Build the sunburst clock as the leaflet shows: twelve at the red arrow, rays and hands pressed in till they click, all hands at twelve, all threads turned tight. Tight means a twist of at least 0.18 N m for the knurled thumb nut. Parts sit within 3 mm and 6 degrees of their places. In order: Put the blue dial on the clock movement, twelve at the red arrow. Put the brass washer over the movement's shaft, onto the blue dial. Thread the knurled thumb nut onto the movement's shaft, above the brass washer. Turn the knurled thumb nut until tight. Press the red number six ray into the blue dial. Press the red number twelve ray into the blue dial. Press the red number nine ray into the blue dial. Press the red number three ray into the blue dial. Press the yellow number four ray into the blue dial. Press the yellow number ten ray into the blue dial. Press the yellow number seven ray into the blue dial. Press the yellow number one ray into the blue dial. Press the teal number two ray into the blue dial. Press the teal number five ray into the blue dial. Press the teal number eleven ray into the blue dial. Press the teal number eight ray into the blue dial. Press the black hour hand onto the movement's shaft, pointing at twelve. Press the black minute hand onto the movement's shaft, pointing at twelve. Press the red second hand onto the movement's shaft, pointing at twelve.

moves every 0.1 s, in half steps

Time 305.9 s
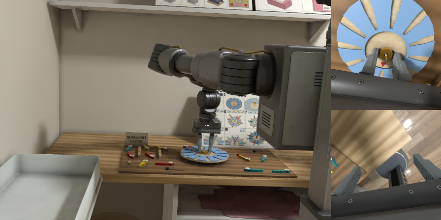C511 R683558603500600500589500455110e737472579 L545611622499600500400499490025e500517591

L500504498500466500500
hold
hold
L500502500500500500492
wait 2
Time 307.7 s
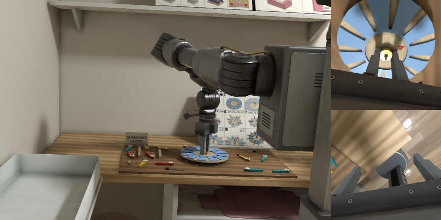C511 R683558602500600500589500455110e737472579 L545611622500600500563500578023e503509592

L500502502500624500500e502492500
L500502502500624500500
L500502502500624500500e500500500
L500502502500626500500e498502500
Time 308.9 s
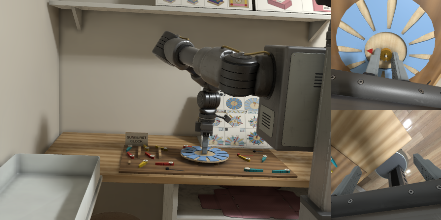C511 R682558603500600500589500455110e737472579 L545611622499600500482500402023e504507593

L502502500498624500500
L502502500500616500511
L502502500500578500500
L500502500498534500500
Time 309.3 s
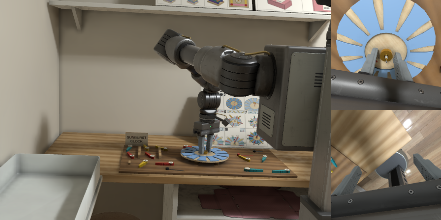C511 R683559603500600500589500455110e737472579 L545611622499600500424499434034e506506593

hold
hold
hold
hold
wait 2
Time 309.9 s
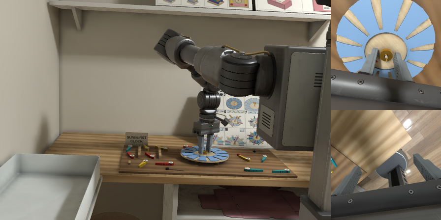C511 R683558603500600500589500455110e737472579 L545611622499600500424499435034e506505593

L500500500500450500500
L500500500500402500500
L500500500500376500500
L500500500502376500500
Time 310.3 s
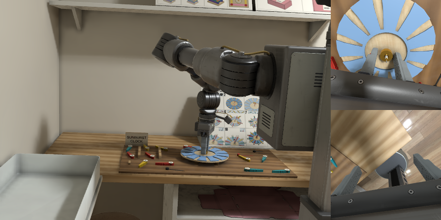C511 R683558603500600500589500455110e737472579 L545611622499600499479499402034e504509593

L500500500502376500500
L500500500500376500500e492514497
L500500500500376500500
L500498500500376500500
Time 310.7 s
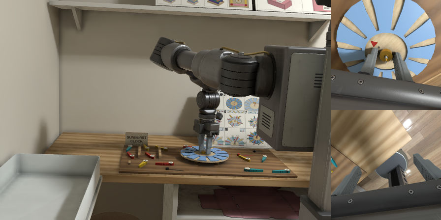C511 R683558603500600500589500455110e737473579 L545611622500600499563499422034e502512592

L500498500500376500500
L500500500500376500500
L500502498500374500500
L500500498500376500500e492512497
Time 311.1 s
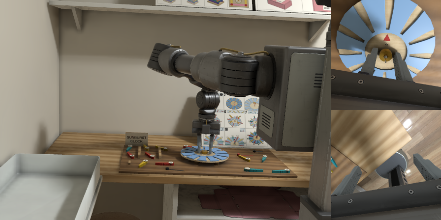C511 R682558603500600500589500455110e737473579 L545611622501600500600499499034e500517591

L500500500500376500500
Re500498500 L502500500500376500500e498508500
Re501502496 L500502500500376500500e502500500
L500498500500376500500
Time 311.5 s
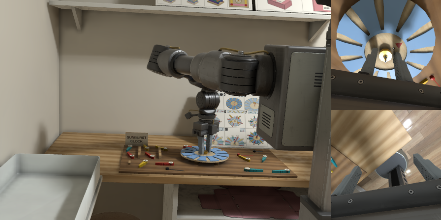C511 R682559603500600500589500455110e737472579 L545611622501600501564499577034e499518591

Re500500498 L500498500500374500500e500504500
Re498500500 L500500500500376500500e504494503
L500500502500374500500
L500500500498376500500e502504500
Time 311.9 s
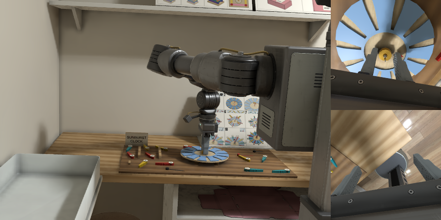C511 R683558603500600500589500455110e737472579 L545611623500600501482499598034e499518591

L500500498498374500500e502496502
L500500500500376500500
L500500500500376500500e500502500
L498500500500378500500e504494501
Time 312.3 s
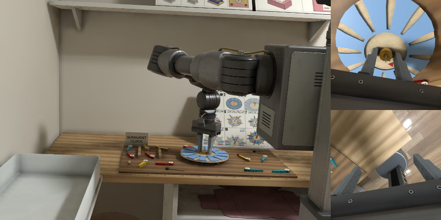C511 R683559603500600500589500455110e737472579 L545611622500600501412500548034e499519591

L500498500500378500500e502490502
L500498498500384500483
L500502498500422500500
L500500500500466500500
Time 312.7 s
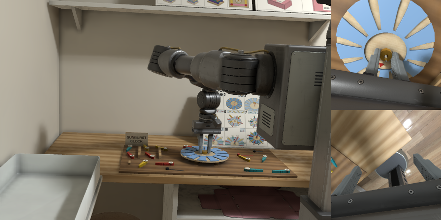C511 R683558603500600500589500455110e737472579 L545611622499600500401499483024e500519591

L500500500500492500500
hold
L500500500500500500492
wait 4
L500500500500550500500
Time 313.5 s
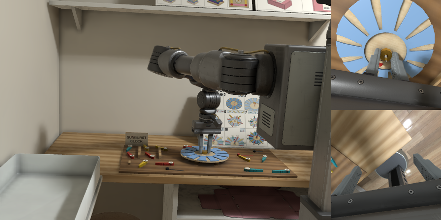C511 R683558603500600500589500455110e737472579 L545611622499600500402499482023e500519591

L500500500500598500500e502486500
L500500500500622500500
L500500500500624500500e508478503
L502500500500624500500
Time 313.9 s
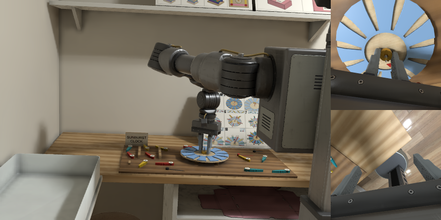C511 R683558603500600500589500455110e737472579 L545611622500600501417499555023e500516591

L502500500500624500500
L500500500500624500500
L500500500500626500500e506482501
L500500500500626500500
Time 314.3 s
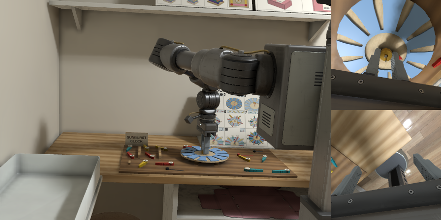C511 R683558603500600500589500455110e737472579 L545611622500600501490499599023e501512592

L500500500500624500500
L500500500500624500500e510480504
L500500500500624500500
L500500500500624500500
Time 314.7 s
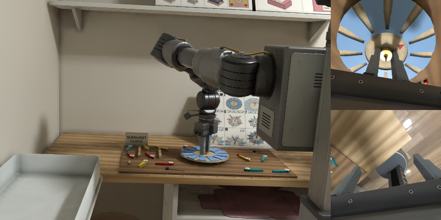C511 R682558603500600500589500455110e737472579 L545611622501600500571500571023e503508592

L500500500500622500500e500498500
L500500500500626500500
L500500500500626500500e498502500
L502500500500624500500
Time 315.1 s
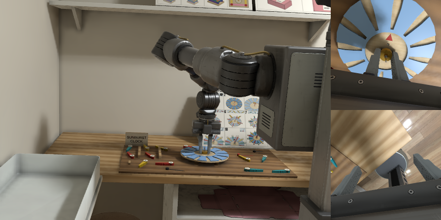C511 R682558603500600500589500455110e737472579 L545611622500600500600500491023e504508593

L502500500500626500500
L502500500500624500500e498502500
L500500500500624500500
L500500500498624498500e498506500
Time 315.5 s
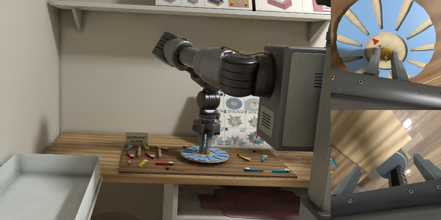C511 R682558603500600500589500455110e737472579 L545611622500600499557500418023e504508593

L502500500500626500500
L502500500500624500500
L502500500500626500500e500502500
L502500500498624500500
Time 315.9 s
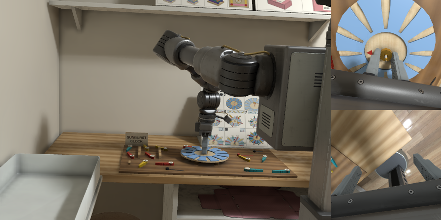C511 R682558603500600500589500455110e737472579 L545611622499600500472499404023e505507593

L500500500498618500511
L500500500500578500500
L500500500500534500500
L500500500500508500500
